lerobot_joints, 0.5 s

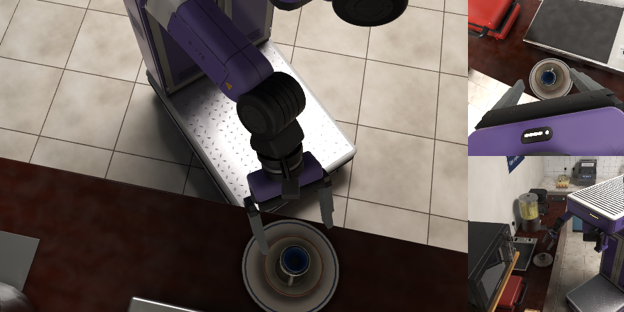R joints 133 104 -91 143 81 -46 -151, 566 -309 196, 56 -12 -82, -19 -98 1, 110. Torso joints 412. Camera 633 -479 1005, -28 18 -94, 55 84 0
{"j1.pos": 132.8, "j2.pos": 104.4, "j3.pos": -90.8, "j4.pos": 143.5, "j5.pos": 81.4, "j6.pos": -46.5, "j7.pos": -151.1, "grip.pos": 100, "t1.pos": 412.3}

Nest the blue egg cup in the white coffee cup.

{"done": true}
